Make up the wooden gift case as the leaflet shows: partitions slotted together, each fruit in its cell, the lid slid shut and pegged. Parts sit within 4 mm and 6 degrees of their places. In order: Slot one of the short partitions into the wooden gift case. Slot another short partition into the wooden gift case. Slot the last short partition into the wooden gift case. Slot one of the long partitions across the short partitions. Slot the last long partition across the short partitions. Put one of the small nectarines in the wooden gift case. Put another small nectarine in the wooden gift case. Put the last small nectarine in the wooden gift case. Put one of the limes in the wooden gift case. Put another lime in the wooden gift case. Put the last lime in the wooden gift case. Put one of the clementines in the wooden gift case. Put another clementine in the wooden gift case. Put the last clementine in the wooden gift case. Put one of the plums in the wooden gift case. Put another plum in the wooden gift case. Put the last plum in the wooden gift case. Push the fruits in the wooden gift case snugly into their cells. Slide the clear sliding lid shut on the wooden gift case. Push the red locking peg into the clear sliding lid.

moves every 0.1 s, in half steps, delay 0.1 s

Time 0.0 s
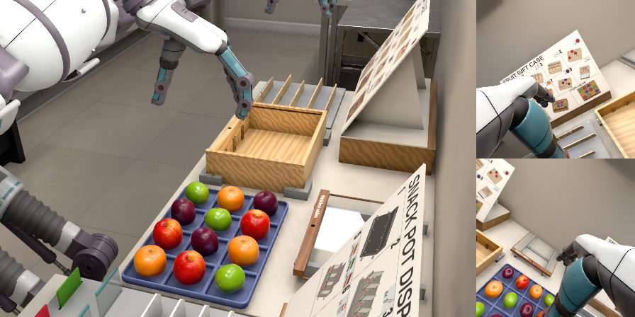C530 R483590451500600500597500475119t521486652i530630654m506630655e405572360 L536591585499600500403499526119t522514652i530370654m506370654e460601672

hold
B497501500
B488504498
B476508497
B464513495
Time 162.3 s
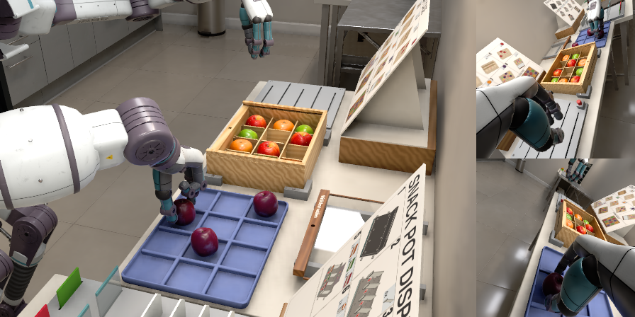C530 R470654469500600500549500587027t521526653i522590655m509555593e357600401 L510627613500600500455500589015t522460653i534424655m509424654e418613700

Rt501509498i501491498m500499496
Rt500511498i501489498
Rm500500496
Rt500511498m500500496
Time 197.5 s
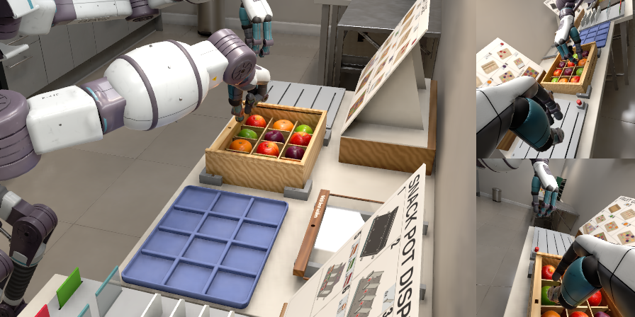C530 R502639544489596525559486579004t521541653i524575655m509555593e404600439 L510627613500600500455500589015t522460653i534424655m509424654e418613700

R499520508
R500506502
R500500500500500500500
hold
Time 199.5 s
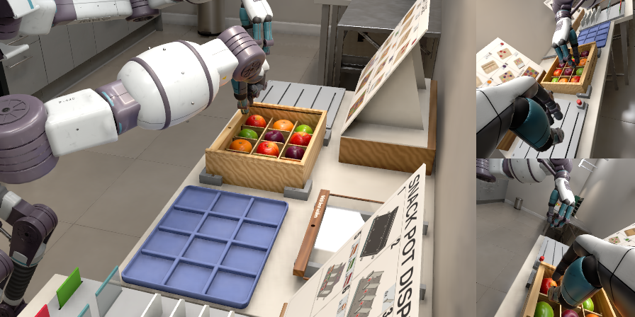C530 R504637551499596527538475589004t521541653i524575655m509555593e408605445 L510627613500600500455500589015t522460653i534424655m509424654e418613700

R502506528505474480500
R503520520503482486500
R503528514501490492500
R501522508e500510504
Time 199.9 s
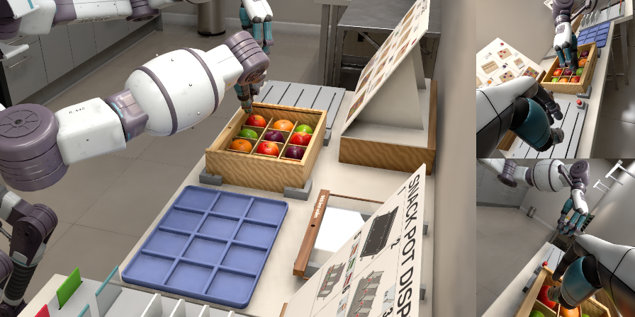C530 R504639556506595530519469593004t521541653i524575655m509555593e410611450 L510627613500600500455500589015t522460653i534424655m509424654e418613700

Re500498500
hold
hold
R498518504
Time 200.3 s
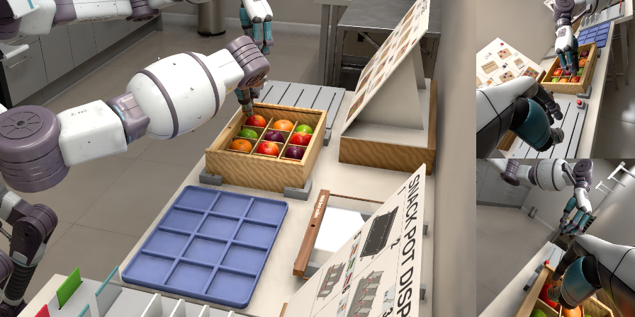C530 R505641557506595530518469593004t521541653i524575655m509555593e410612451 L510627613500600500455500589015t522460653i534424655m509424654e418613700

R495534508
R497536508
R502522506500502500500
R504510506
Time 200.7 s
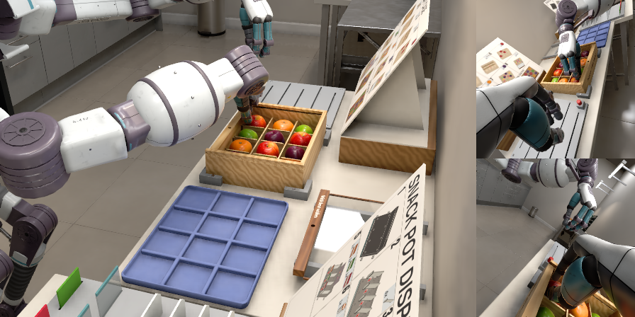C530 R504646558506595530518469593004t521541653i524575655m509555593e410616451 L510627613500600500455500589015t522460653i534424655m509424654e418613700

R504498504
R504480500
R502462496e502474496
R503448492500508504500e501460490
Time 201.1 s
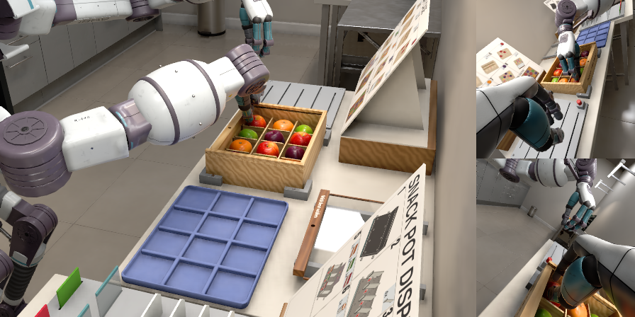C530 R505645559506595530519469593004t521541653i524575655m509555593e410616452 L510627613500600500455500589015t522460653i534424655m509424654e418613700

R507442490499516508500e499454488
R513462493499526512500
R518486499497532514500
R520502501497534516500
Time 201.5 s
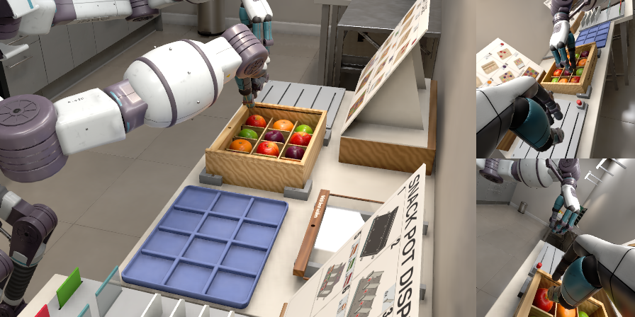C530 R507635557504596529534472590004t521541653i524575655m509555593e410607450 L510626613500600500455500589015t522460653i534424655m509424654e418613700

R520500501499534516500
R520500499499534514500e504460500
R518500499497534514500
R518498501497534514500
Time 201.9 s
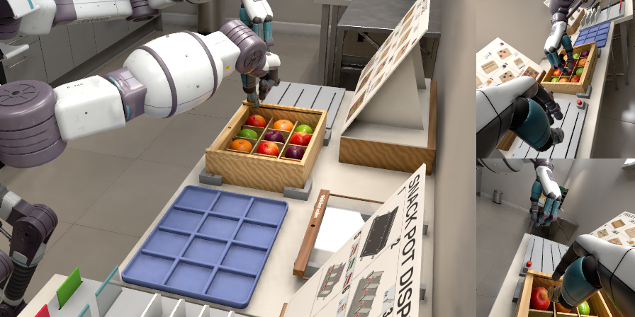C530 R511636557499596526558479579004t521541653i524575655m509555593e411600450 L510627613500600500455500589015t522460653i534424655m509424654e418613700

R520500501497534514500
R520502499497534514500
R520500499497534514500e505454514
R518500499497534516500e509452521
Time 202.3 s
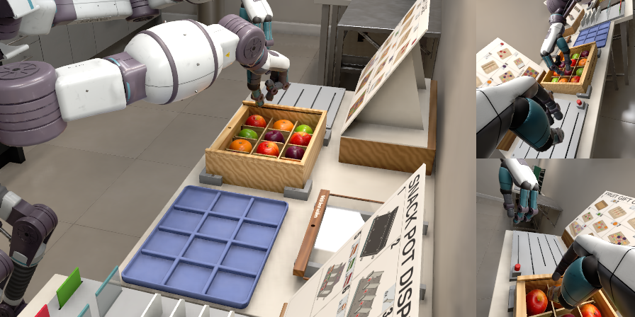C530 R515636557495597525578488562004t521541653i524575655m509555593e412592452 L510627613500600500455500589015t522460653i534424655m509424654e418613700

R518498499497534516500
R520502499497534514500
R522500499497534514500
R520500501497534516500
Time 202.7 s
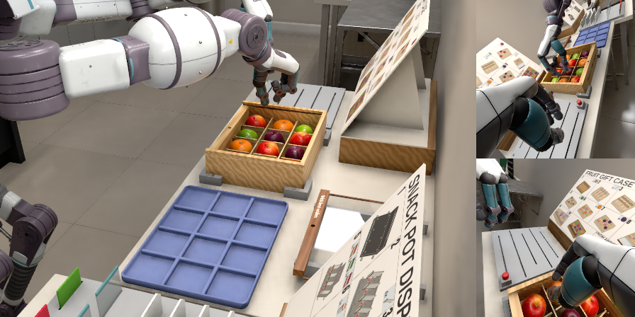C530 R519636557490596526591499540004t521541653i524575655m509555593e413583456 L510627613500600500455500589015t522460653i534424655m509424654e418614700

R518502501495534516500e508460535
R518500499495534514500
R518500501497534514500
R520502499497534516500
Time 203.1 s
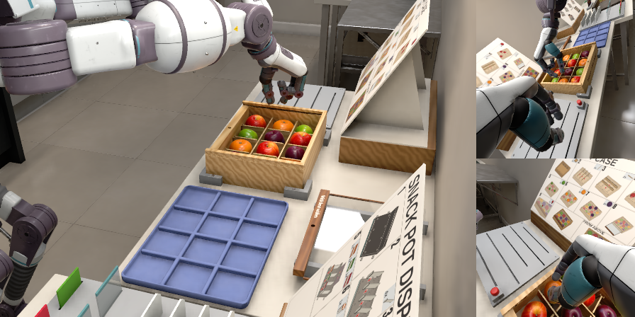C530 R522636557485595527598511516004t521541653i524575655m509555593e416576463 L510627613500600500455500589015t522460653i534424655m509424654e418613700

R520502499495534516500
R518502499495534516500
R518500499497534514500e511482547 Le500502500
R518504501497532514500e511486547
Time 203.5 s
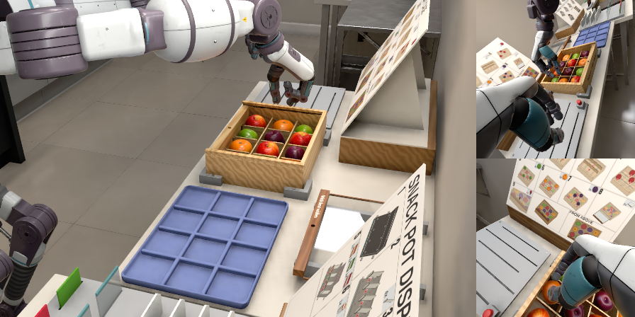C530 R526637557481593530597523491004t521541653i524575655m509555593e418573472 L510627613500600500455500589015t522460653i534424655m509424654e418613700

R516510501495530514500e515494551
R510522505497522510500e512506535
R504528504498512506500e505508518
R500522502
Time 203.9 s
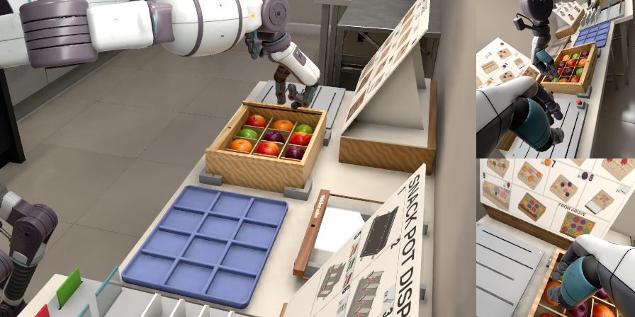C530 R529640558478592532591531473004t521541653i524575655m509555593e421572481 L510627613500600500455500589015t522460653i534424655m509424654e418614700

R500508502
hold
hold
R498518504
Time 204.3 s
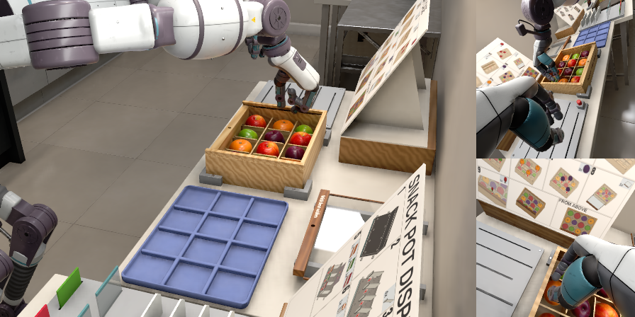C530 R529642558478592532591531472004t521541653i524575655m509555593e421573482 L510627613500600500455500589015t522460653i534424655m509424654e418613700

R495534508
R495538508500502500500
R496526504
R494514500
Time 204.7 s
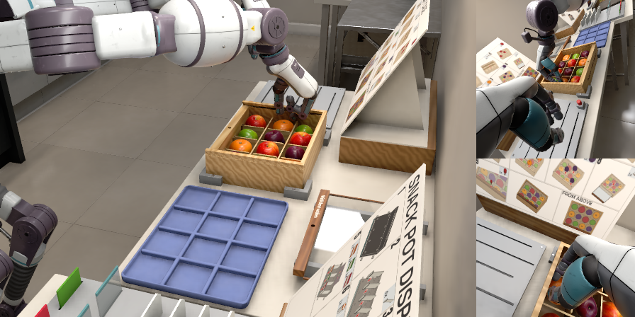C530 R528648559478592532591531471004t521541653i524575655m509555593e422576482 L510627613500600500455500589015t522460653i534424655m509424654e418613700

R492504497
R494488496
R500472494e494478498
R507448488498504502500
